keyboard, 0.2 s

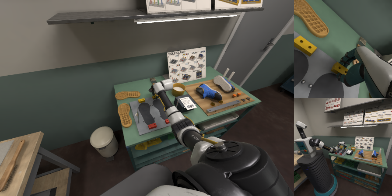R 71 635 645, -1 100 1, -37 -2 93, 19, tips 14 29 124, 23 63 125, 6 62 126, -10 43 56, -22 42 51. Base. Head -30 45. Camera 671, 0 71 70, 100 0 0

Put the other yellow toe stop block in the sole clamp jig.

> a1 f3 x15
